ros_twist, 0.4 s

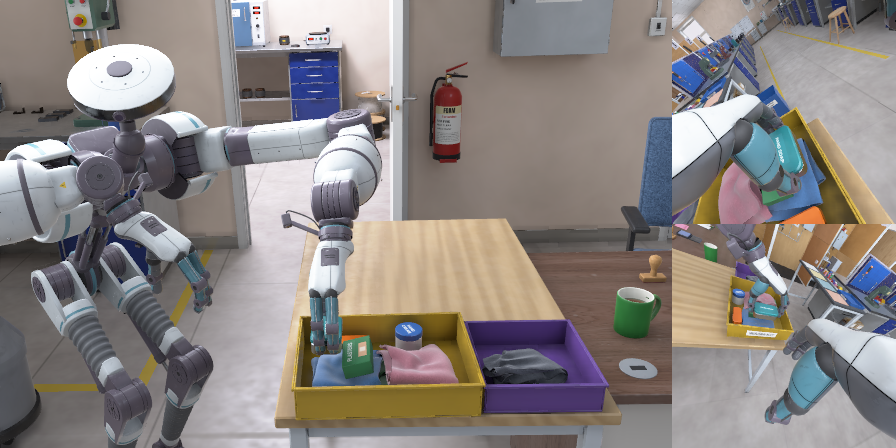R 617 -206 185, -1 10 -99, 99 16 0, 101, tips 21 -2 153, 30 118 155, 6 119 155. L 846 -47 109, 3 -4 -100, -64 77 -5, 85, tips 21 -6 154, 30 -112 155, 6 -113 155. Base. Camera 1587 -842 757, -62 69 -37, 76 65 -3

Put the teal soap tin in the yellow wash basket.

right_twist: {linear: {x: 0.000, y: 0.000, z: 0.000}, angular: {x: 0.00, y: 0.00, z: 0.00}}
right_gripper: {position: 0.101}
right_thumb: {thumb_x: 0.000, thumb_y: 0.000, thumb_z: 0.000}
right_index: {index_x: 0.000, index_y: 0.000, index_z: 0.000}
right_middle: {middle_x: 0.000, middle_y: 0.000, middle_z: 0.000}
left_twist: {linear: {x: -0.002, y: 0.004, z: -0.018}, angular: {x: 0.00, y: 0.00, z: 0.00}}
left_gripper: {position: 0.071}
left_thumb: {thumb_x: 0.000, thumb_y: 0.000, thumb_z: 0.000}
left_index: {index_x: 0.000, index_y: 0.000, index_z: 0.000}
left_middle: {middle_x: 0.000, middle_y: 0.000, middle_z: 0.000}
cmd_vel: {linear: {x: 0.000, y: 0.000}, angular: {z: 0.000}}
